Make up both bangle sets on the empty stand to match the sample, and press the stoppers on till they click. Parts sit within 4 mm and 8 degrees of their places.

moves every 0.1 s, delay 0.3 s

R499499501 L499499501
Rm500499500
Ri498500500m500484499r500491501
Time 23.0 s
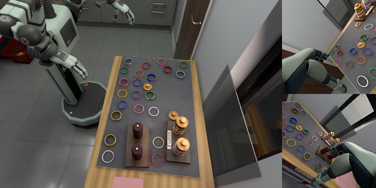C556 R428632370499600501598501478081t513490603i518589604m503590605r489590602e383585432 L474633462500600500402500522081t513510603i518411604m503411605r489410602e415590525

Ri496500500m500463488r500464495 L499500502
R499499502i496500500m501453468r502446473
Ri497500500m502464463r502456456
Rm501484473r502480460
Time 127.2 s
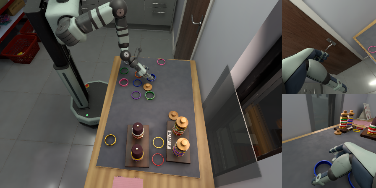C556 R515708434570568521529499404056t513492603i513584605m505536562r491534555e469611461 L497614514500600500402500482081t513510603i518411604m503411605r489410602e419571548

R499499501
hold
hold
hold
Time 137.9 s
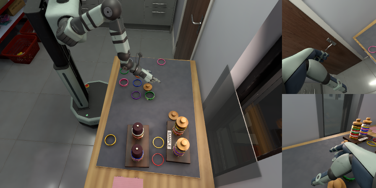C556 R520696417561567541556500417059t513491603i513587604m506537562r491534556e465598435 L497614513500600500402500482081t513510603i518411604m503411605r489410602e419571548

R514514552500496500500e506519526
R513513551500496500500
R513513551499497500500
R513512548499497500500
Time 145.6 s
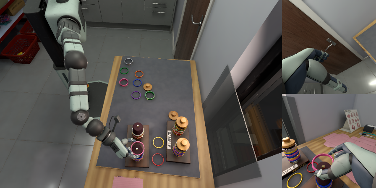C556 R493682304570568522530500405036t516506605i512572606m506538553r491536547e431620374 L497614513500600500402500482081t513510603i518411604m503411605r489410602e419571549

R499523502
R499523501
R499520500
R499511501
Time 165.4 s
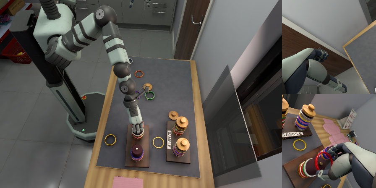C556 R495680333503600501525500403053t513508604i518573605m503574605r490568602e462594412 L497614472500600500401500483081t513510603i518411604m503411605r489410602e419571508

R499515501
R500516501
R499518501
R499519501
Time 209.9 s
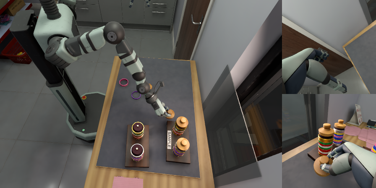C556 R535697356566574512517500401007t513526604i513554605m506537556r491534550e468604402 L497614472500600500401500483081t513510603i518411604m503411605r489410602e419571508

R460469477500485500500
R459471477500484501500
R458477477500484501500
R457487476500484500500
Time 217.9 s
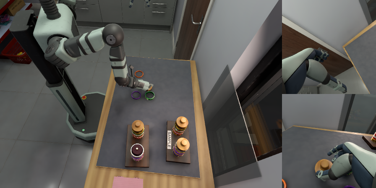C556 R509709414527575561591501458032t513508604i513569605m506536562r491533555e470608399 L497614472500600500401500483081t513510603i518411604m503411605r489410602e419571508

Rt500509500i500496500
Rt500503500i500496500
Rt500503499i500495499
R499497500t501510497i502486496m500500498r500501498
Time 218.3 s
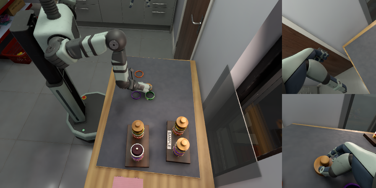C556 R509713414527575560591501458014t513520605i513556605m506536562r491533555e471612398 L497614472500600500401500483081t513510603i518411604m503411605r489410602e419571508

R498488499t502514495i503484494m500500497r500500497
R497476495500501500500t502515496
R495467483500504500500t502517495i503484494m500500497r500500498
R493462470500505500500t501517495m500500497r500500498
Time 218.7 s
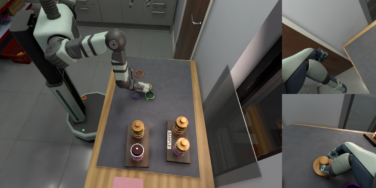C556 R509713413527575560591501458010t513522604i513553605m506536562r491534555e471611398 L497614472500600500401500483081t513510603i518411604m503411605r489410602e419571508

R491461460500506500500t501518494i502484494r500500498
R491463456501506500500i502483494m500500497r500500498e478471479
R491464454500507500500t502519494r500500498
R491465455500507500500i503482493m500500497r500501498
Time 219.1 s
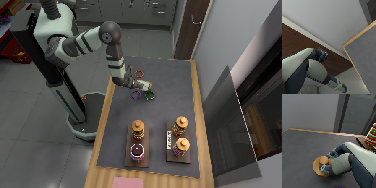C556 R508701406530575559589501454009t513523604i514552605m506536558r491534552e466600394 L497614472500600500401500483081t513510603i518411604m503411605r489410602e419571508

R491465456500506500500t502519494i503481492r500501498
R490466454500506500500m500501498
R490468452500507500500t503520493i504480492r500501498
R491472450500507500500t503521493
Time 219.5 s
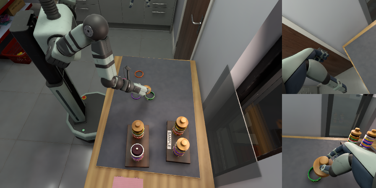C556 R506686387536575556584501446008t513523604i513552605m506536555r491534549e455587386 L497614472500600500401500483081t513510603i518411604m503411605r489410602e419571508

R491477448500507500500i504479491r500501499
R490481448500507500500t503522492
R489486446500507500500i500478490r500501500e490502480
R490491445499507500500t504523492i504479491
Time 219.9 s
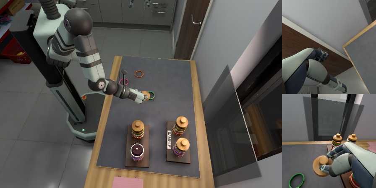C556 R503674369540575553579501439009t513523604i515552605m506537553r491535547e444579379 L497614472500600500401500483081t513510603i518411604m503411605r489410602e419571508

R490496444499507500500t504524491i504478490
R489500443500507500500
R489503444500507499500e499519472
R489505444500507499500t503525490i503476489e504523474
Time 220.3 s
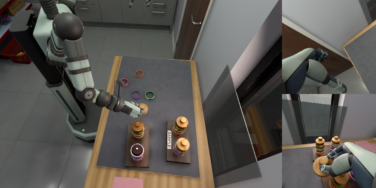C556 R499667343545575549572501431009t513523604i513551605m506537553r491536547e439579371 L497614472500600500401500483081t513510603i518411604m503411605r489410602e419571508

R490508447499507500500
R491512452499507500500t503526489i503475488
R494518469500506500500t504526490
R496520487500504499500
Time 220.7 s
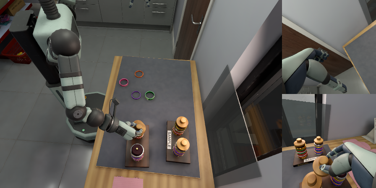C556 R495668319550575544565501424009t513523604i515551605m506537553r491536547e438587359 L497614472500600500401500483081t513510603i518411604m503411605r489410602e419571508

R498513498
R499504501t503525490i504476489
Rt503524491i504477490
hold
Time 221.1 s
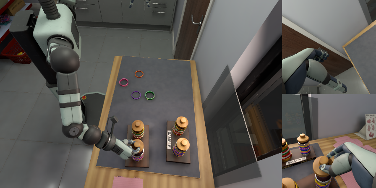C556 R493675304553575540558501419008t514524604i514552605m506537553r491536547e436595350 L497614472500600500401500483081t513510603i518411604m503411605r489410602e419571509

Rt502522492i504478491
R499501500499500500500i504479491
R499504500498500500500t502521493i504480492
R499505501498500500500t502520493
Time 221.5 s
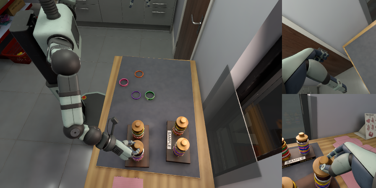C556 R494677304554575539558501419008t514524604i513552605m506537553r491536547e436596349 L497614472500600500401500483081t513510603i518411604m503411605r489410602e419571509

R498504501498500500500i502481492
R498504500t502519494
R498505500499500499500t503520493i502479491
R498505501t502522492
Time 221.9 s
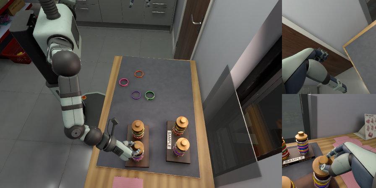C556 R494678304554575538558499419009t514524604i516552606m506537553r491536547e437596349 L497614472500600500401500483081t513510603i518411604m503411605r489410602e419571508

R499505501
R499505501t502523491i505478490
R499505501t502524491i505477489
R498506501
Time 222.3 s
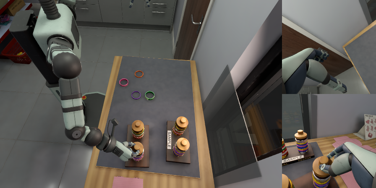C556 R493681304554575537558498419009t514523604i513552605m506537553r491536547e437598348 L497614472500600500401500483081t513510603i518411604m503411605r489410602e419571508

R498508501t501526490i505475488
R499510501
R499512501
R499514501
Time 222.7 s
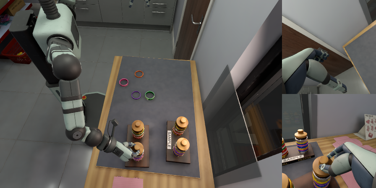C556 R494682304555575536558497419008t515524604i513551605m506537553r491536547e437599347 L497614472500600500401500483081t513510603i518411604m503411605r489410602e419571508

R499516501
R499519501
R500521501
R502502498500500501500
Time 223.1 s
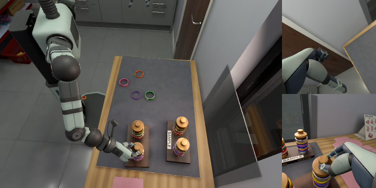C556 R493682304556575536558496419008t516523604i514551605m506537553r491536547e437600346 L496614473500600500401500483081t513510603i518411604m503411605r489410602e419571508

hold
R502502499
L499499500
hold
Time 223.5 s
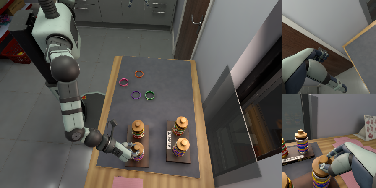C556 R493683304556574536559495419008t517524604i514552605m506537553r491536547e437601346 L496614473500600499401500483081t513510603i518411604m503411605r489410602e419571508

hold
R499498501
R498494501
R498493501
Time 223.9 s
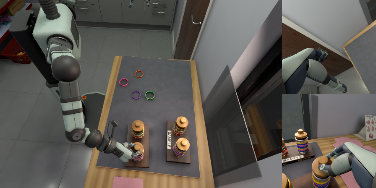C556 R494682303555575537559496419009t516522604i513550605m506537553r491536547e437600346 L497614472500600500401500483081t513510603i518411604m503411605r489410602e419571508

Rt501526490i504478489
Rt502525491i504479490
hold
R498495501500500499500t501518495i502484494
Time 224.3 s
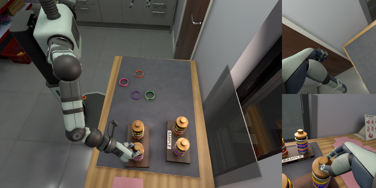C556 R494682303555575536559496419009t514522604i513550605m506537553r491536547e437599347 L498614472500600500401500483081t513510603i518411604m503411605r489410602e419571508

R498496501t500506499i501494499
R498498501t501500500i501500500
Rt501500500i501500500 L498500502
R498499501t500500499i500500499
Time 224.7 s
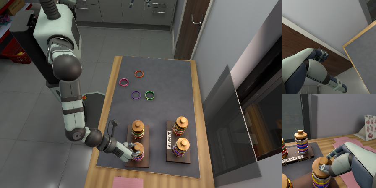C556 R494682303555575536558496419010t514522604i513550605m506537553r491536547e437599347 L497614472500600500401500483081t513510603i518411604m503411605r489410602e419571509

R498498501t500499499i500500499
Rt500497499i500502499
R498498501t500494500i500508500m500499503r500499502
R498496501t500493500i500513500m500500505r500498505
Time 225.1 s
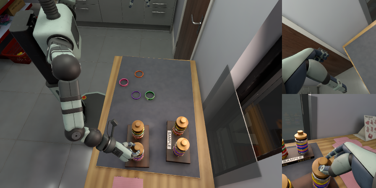C556 R493681303556575536558496419013t514520604i513553605m506537553r491536547e436599347 L497614472500600500401500483081t513510603i518411604m503411605r489410602e419571509

R498488501t499491500i499513500r500498505
R498478502t499491500i499512500m499500505r500499505
R493467508t499490500i499511500m499500505r500499504
R487461516t500490500i500510500
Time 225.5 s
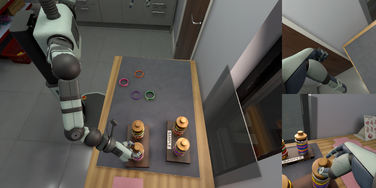C556 R493680303556575536558496419021t514515604i513560605m506537555r491535549e436598347 L497614472500600500401500483081t513510603i518411604m503411605r489410602e419571509

R478466527t500493500i500507500m500500502e505475528
R471477536e507479528
R468483540e501480525
R470486537
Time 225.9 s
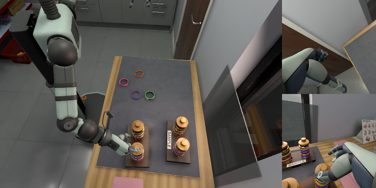C556 R490666307556575536558496419041t513503604i512576605m505537562r491534555e435590354 L497614472500600500401500483081t513510603i518411604m503411605r489410602e419571509

R475489530
R482492521r500500501
R490496511
hold
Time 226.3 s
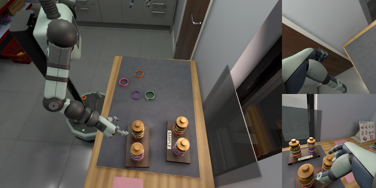C556 R478659323556575536558495419045t513500604i512578605m505537562r491533555e435580365 L497614472500600500401500483081t513510603i518411604m503411605r489410602e419571508

R499500501
hold
hold
hold
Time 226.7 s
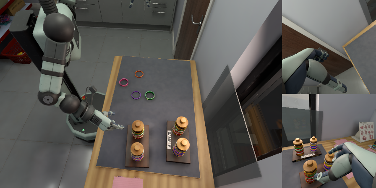C556 R474658327556575536558496419045t513500604i512578605m505537562r491533556e434577368 L497614472500600500401500483081t513510603i518411604m503411605r489410602e419571508

hold
R498499501
hold
hold
hold
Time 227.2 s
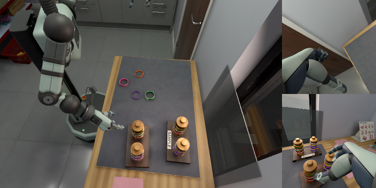C556 R474658327556575536558496419045t513500604i512578605m505537562r491533556e434577368 L497614472500600500401500483081t513510603i518411604m503411605r489410602e419571508

hold
hold
hold
hold
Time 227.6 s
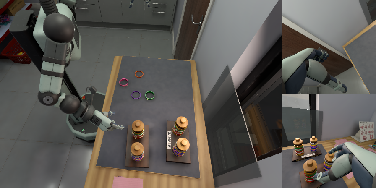C556 R474658327556575536558496419045t513500604i512578605m505537562r491533556e434577368 L497614472500600500401500483081t513510603i518411604m503411605r489410602e419571508

hold
hold
hold
hold
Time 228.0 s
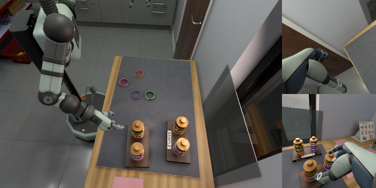C556 R474658327556575536558496419045t513500604i512578605m505537562r491533556e434577368 L497614472500600500401500483081t513510603i518411604m503411605r489410602e419571508

done
